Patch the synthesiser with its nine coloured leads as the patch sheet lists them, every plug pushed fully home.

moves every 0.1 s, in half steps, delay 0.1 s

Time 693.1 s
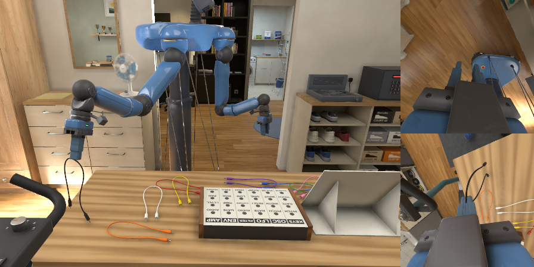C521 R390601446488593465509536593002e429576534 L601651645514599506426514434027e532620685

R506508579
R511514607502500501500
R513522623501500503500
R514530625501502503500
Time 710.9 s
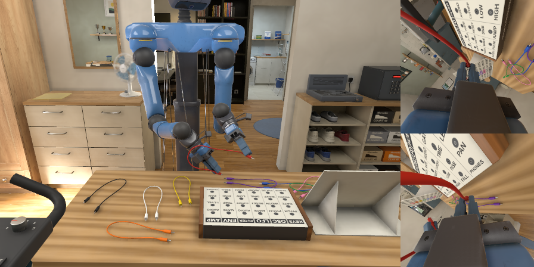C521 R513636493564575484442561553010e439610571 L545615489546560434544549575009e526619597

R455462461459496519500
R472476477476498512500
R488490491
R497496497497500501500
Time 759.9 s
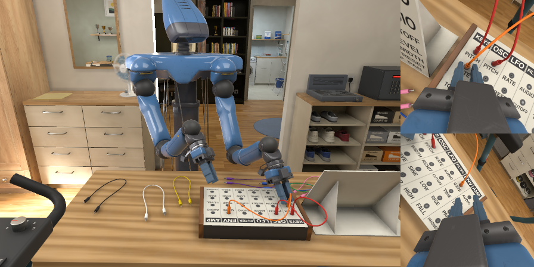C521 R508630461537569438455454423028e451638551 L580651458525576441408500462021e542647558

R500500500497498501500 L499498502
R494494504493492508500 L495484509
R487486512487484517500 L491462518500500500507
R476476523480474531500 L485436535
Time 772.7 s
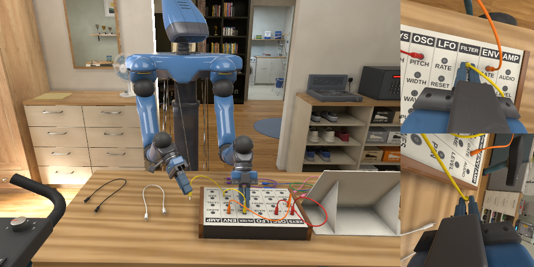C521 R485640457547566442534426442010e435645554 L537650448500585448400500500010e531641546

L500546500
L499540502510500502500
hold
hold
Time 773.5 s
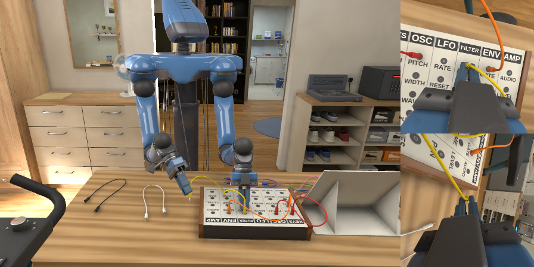C521 R485641456547567442534426442010e435645554 L537651448500586449400500500010e531642547

hold
R500496500 L499494502
R507482498503500499500 L500478506500500500500
R515462499505502498500 L501454515498500499507
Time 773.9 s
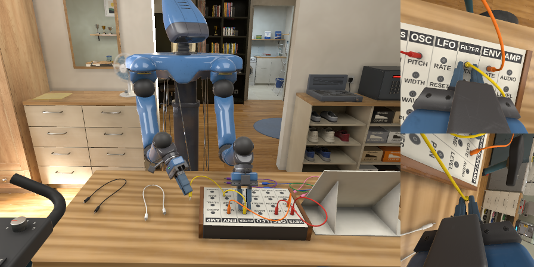C521 R485640456547567442534426442010e435645554 L537651448500587450400500500021e531641546

R523430500508502497500 L501424530496500500500
R534404500508504495500 L506404545494500498500
R544390504512506492500 L536412557493502491500
R553394507517506489500 L574434565490504481500
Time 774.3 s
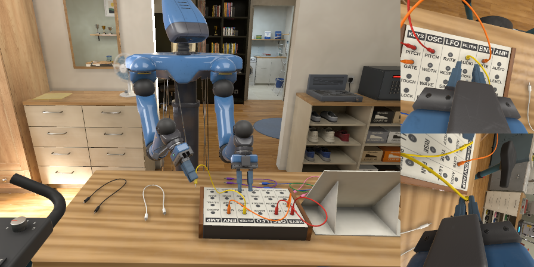C521 R492623456548568445529428437010e440637546 L538634456501585447400502500028e532640545

R578414508527510487500 L600460568492504471500
R603442509534516485500 L616480568494504466500
R617472513536518484500 L622486568496504464500
R622498517538520485500 L622488572501504464500
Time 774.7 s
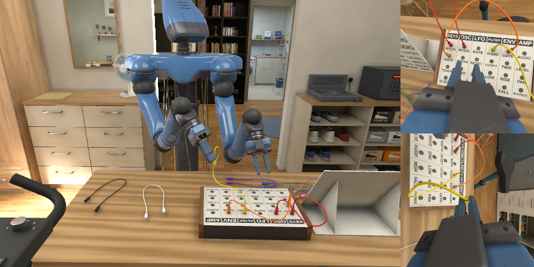C521 R511606458551574456516442420010e452621535 L561626470517579441403523503028e538643550

R621518520539520487500 L620488573505504464500
R618530528538520491500 L620486573509502465500
R614540537535522492500 L613488573513500466500
R609546546534524494500 L603490571516500470500
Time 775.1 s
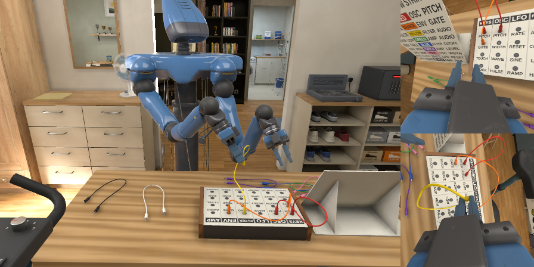C521 R537611463551581471498467406010e466608534 L587623486536575444412547507028e546646557

R603550554536524496500 L579492558513500477500
R597552560535522498500 L552494539508500484500
R579568558528520500500 L524496520
R559586548522516500500
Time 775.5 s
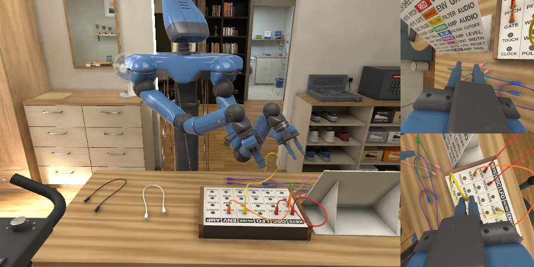C521 R560622476549586484480493402010e477598539 L602621497547573450420559512028e552647562

R531594527513510501500
R508588507
R497568501
R496542500
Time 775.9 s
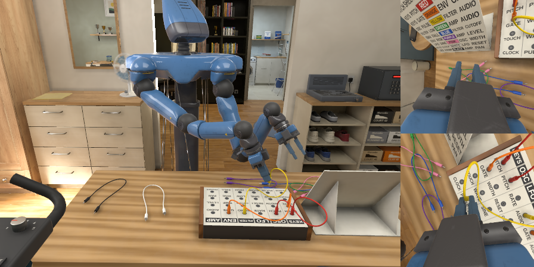C521 R566641481547587488474501403010e481600543 L602621498547573450420559512028e552647562

R497518501
hold
hold
R500500500
hold
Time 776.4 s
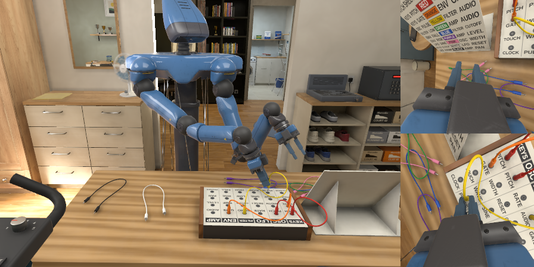C521 R565645481547587488474500403010e480602543 L602621498547573450420559511028e552647562

R500500500
R498506499
R498510499
R498512499
R500512500
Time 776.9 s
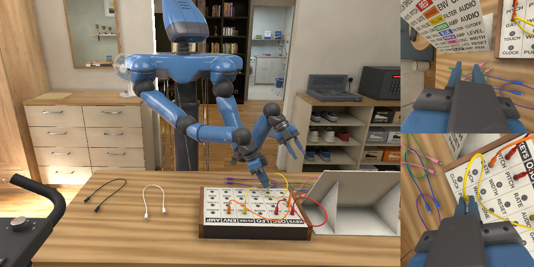C521 R565646481547587488474500403010e480602543 L602621498547573450420559511028e552647562

R499512502
R499510502
R499506502
R499504502500500500500
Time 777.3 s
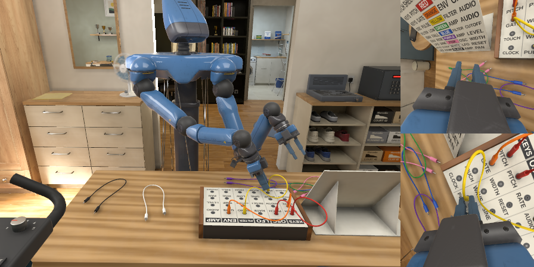C521 R565649481548587487474500403010e480603543 L602621498547573450420559511028e552647562

hold
hold
R499512502
R499524502
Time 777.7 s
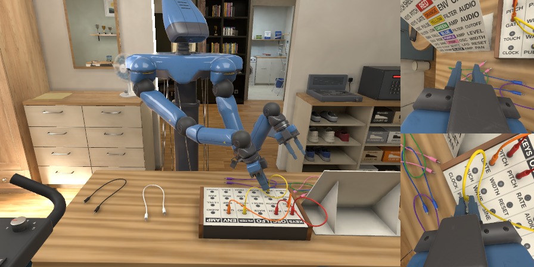C521 R565649481548587487474500403010e479604543 L602621498547573450420559511028e552647562

R497530501
R497536503
R497540503
R497550503 L503504497502500501500
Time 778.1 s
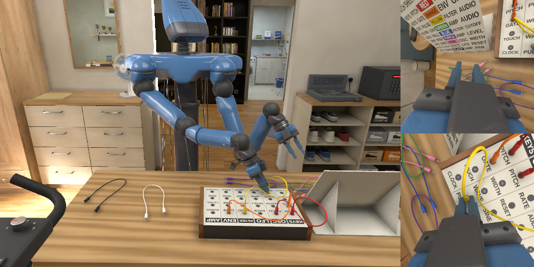C521 R565651481549586486474499403010e479605544 L602621498547572450420560511028e552647562

R496556505
R494558504
R494558504
R494556504
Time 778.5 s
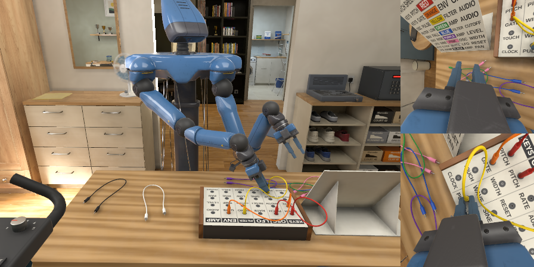C521 R565652481552584485474499403011e478606544 L602620499547573450420560512028e552647562

L505504493
hold
R494548504
R497528503
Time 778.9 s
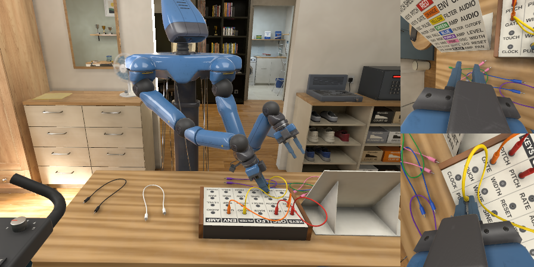C521 R565652481552584485474499403010e478606544 L602620499547573450420559512028e552647562

R497508501506500511511
R499502502
hold
hold
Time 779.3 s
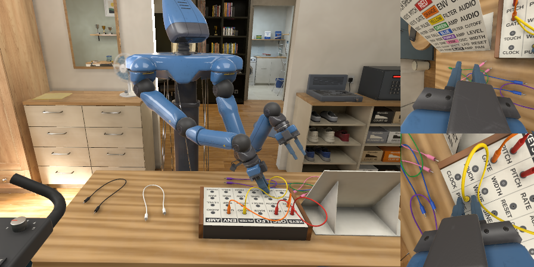C521 R565653481548587487474500403021e479605544 L603621497547573450420559512028e553647562

R497494501
R494476500
R485450499
R470422506
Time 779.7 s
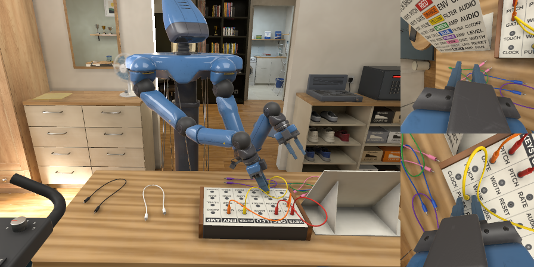C521 R564649481547587488475500403021e479604543 L602621498547573450420559512028e552647562

R456406513
R458418516
R467446513
R482474508
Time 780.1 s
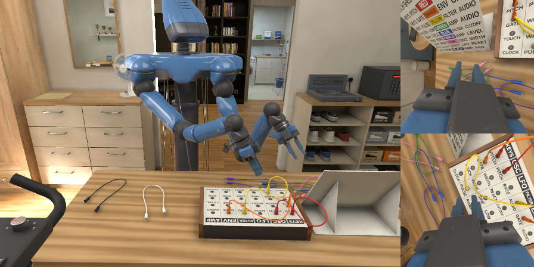C521 R556631483548587487474500403021e476609544 L602621498547573450420559512028e552647562

hold
hold
hold
hold
B500503500
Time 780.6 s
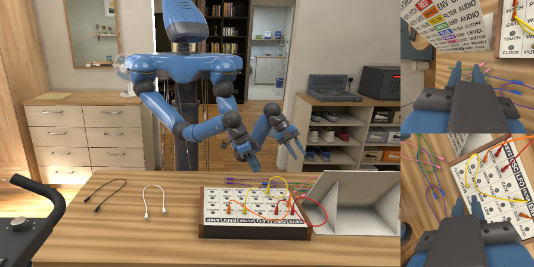C521 R555629484547587488474500403021e475610544 L603621498547573450420559512028e552647562

B500508500
B499515500
B498522500
B498528500
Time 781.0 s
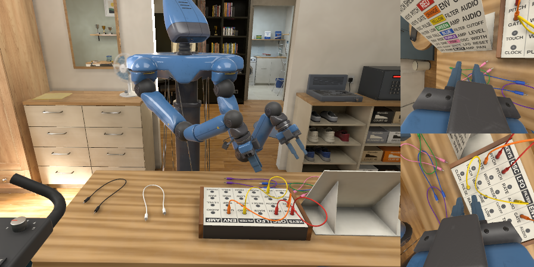C521 R557629484548587488474500403021e479610544 L605621498547573450420559512028e556647562

B499533500
B498537500
B498541499
B498545499
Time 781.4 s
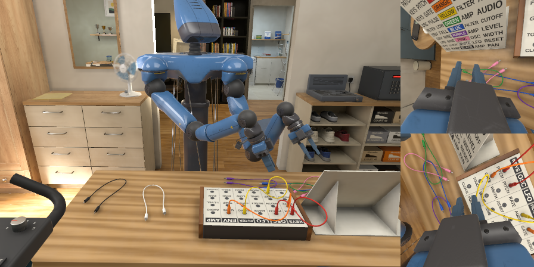C521 R572629485547587488475500403021e493610544 L620621499547573450420559512028e570647563

B498548500
B497551500
B497553500
B497554500
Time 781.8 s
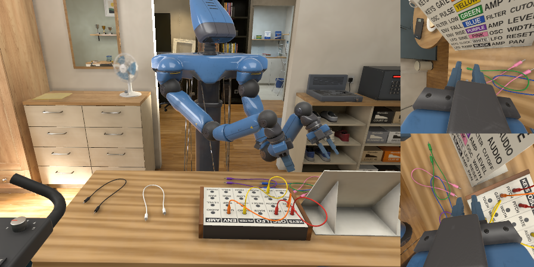C521 R593629486547587488474500403021e514610546 L641621499547573450420559512028e591647564

B497554500
B497554500
B497553500
B497551500
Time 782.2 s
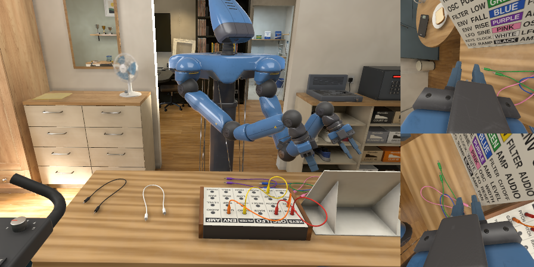C521 R617629487547587488474500403021e538610547 L665621501547573450420559512028e615647565

B497549499
B498547499
B498543500
B498538500
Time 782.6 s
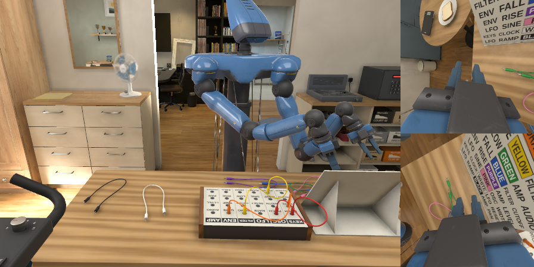C521 R639629488547587487474500403021e560610548 L687621502547573450420559512028e637647566

B498533500
B498528500
B499523500
B499517500
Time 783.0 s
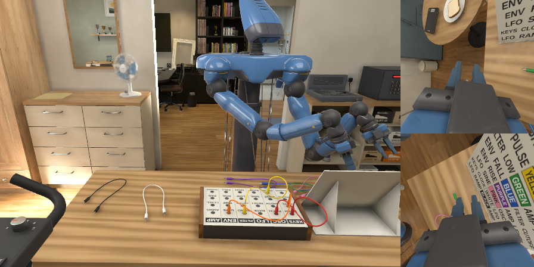C521 R655629489547587488474500403021e575610549 L703621503547573450420559512028e652647567

B499511500
B500505500
hold
hold
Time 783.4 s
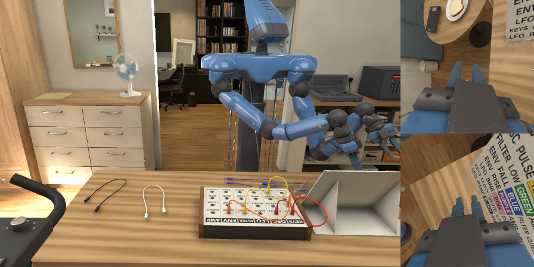C521 R660630489547587488474500403021e581610549 L708621503546573450420559512028e658647567

hold
hold
hold
R494494498508508495507 L485512499508506495500
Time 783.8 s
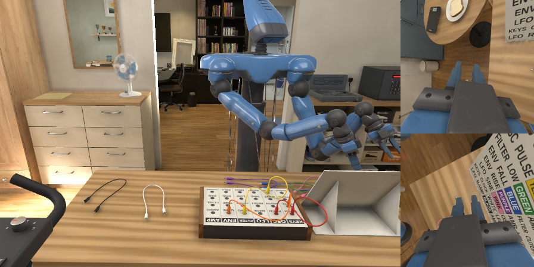C521 R659629489547587488474500403021e580610549 L707621503547573450420559512028e658647567

R484488496517518489500 L464524495518512487500
R471480491529532481500 L436540493532520478500
R460472491540542474500 L417554494544528468500
R452464490549548472500 L406560500553534462500
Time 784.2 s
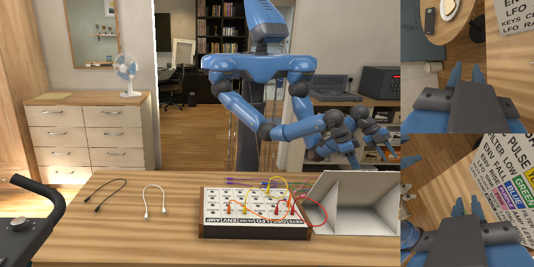C521 R657627488553584492462515409022e577612547 L700627502549575456428564527028e651649568

R449460493554548469500 L401558507558538460500
R448456495558546471500 L402556510561538459500
R446456495562544472500 L407554509561538459500
R445454494563542475500 L411552509561536459500
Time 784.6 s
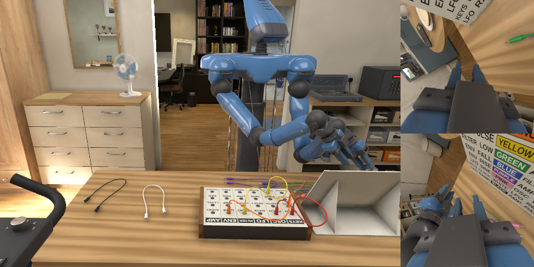C521 R645618486569572501442557442028e567617543 L679640503562573473461559571028e636654574

R442456495565538476500 L413550510561534459500
R445454494564534477500 L415542508557532457500
R446458495561528480500 L421532511552530460500
R458466497549520484500 L439520509538524467500
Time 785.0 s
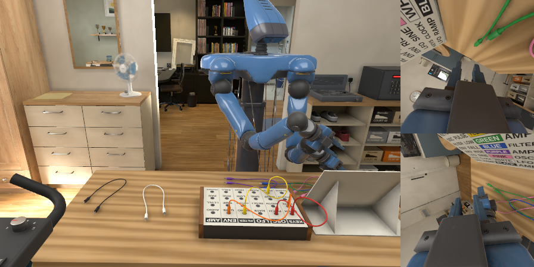C521 R633608485583555510445583495028e556620539 L659650504579559485499526597028e626656581

R473476498532514489500 L461512507523514479500
R487488499515506495500 L481506504512506492500
hold
L502500501500500500500
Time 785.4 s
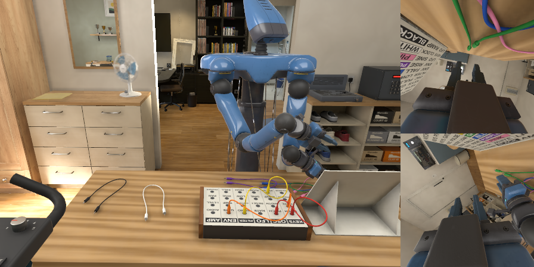C521 R626603484588545513453585523028e550622538 L649653506587547486514504599028e623657583

R502500501500500500500
L503502499
L517510496502500501500
L537522493504500501500
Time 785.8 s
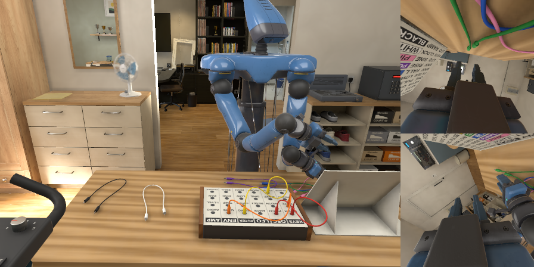C521 R626603484588545514453585523028e551622538 L649654506587547486514503599028e623657583

L555538491503500503500
L561548491505500504500
L544544496
L524532498
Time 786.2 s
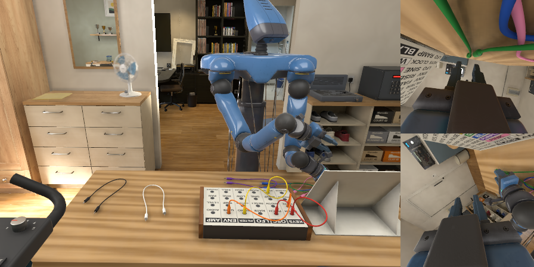C521 R626603484588545514453585523028e551622538 L660662504586550488513500599028e627657585

L509518499
L502508501
hold
hold
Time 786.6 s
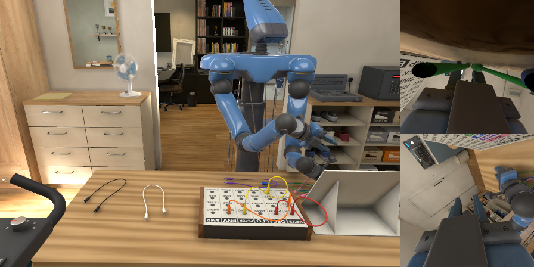C521 R626603484588545514453585523028e551622538 L663666504586550488514500599028e628658586

L500502500499500502472
hold
hold
L499502497500500500500
hold
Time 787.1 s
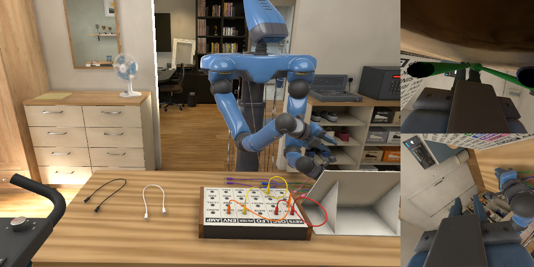C521 R626603485588545513453585523028e551622538 L663666504586550488513500599011e628658587

hold
L500502500
hold
R500500500
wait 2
R504516506510508502500 L500484500
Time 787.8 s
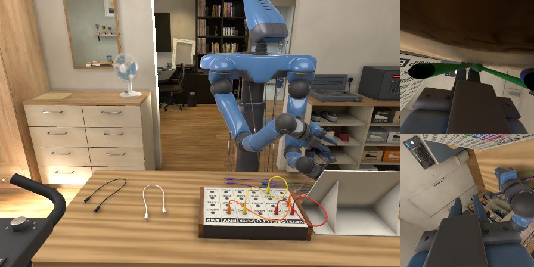C521 R626603485588545513453585523028e551622538 L663666504586550488513501599010e628658586

R510536514522516504500 L497460501
R513560528538526506500 L489432513499504497500
R517580541553538507500 L475416531497508492500
R518592549559544508500 L462422560492514486500
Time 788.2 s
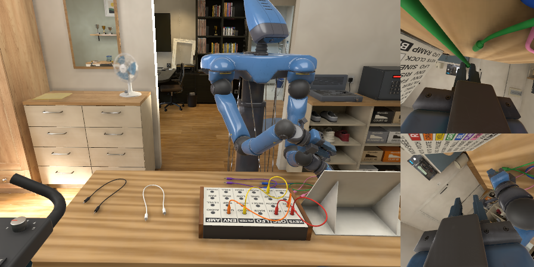C521 R628613489588546510456576548028e550628543 L662656506586549486516501599010e627657586

R516594553562546506500 L451436584490520481500
R515596555564548505500 L449444594488522481500
R517600556565550503500 L448444596487520482500
R516598553561548502500 L452446591487518484500
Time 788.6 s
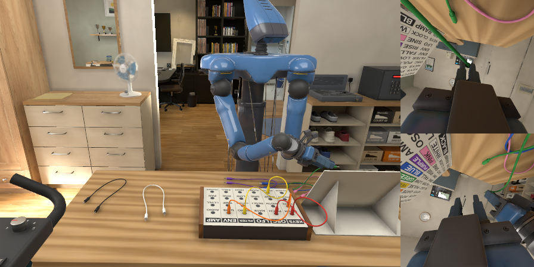C521 R632635501588547500479540589028e548643560 L651642523588536469531506595010e629660601

R511590549555544502500 L460452583486516486500
R506568541542532501500 L473462565489514489500
R503544527528522500500 L485474544491510495500
R499520513513512499500 L494488521
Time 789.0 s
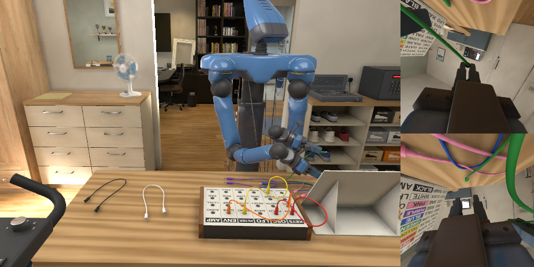C521 R634652510586550492506504600028e544652576 L643632540586525455543511589010e638660615

R499506504
hold
hold
hold
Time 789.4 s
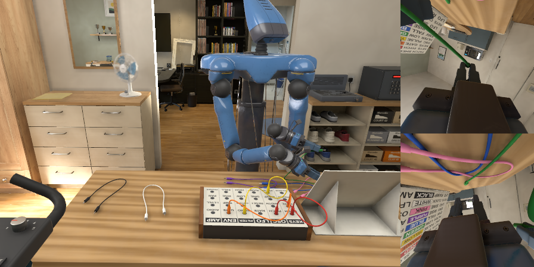C521 R634654511586550491510500600028e543654579 L643631541586524455544512589010e640659616

R519512496501510503500
R541526492503524503500
R562538496502534501500
R571544499498538499500
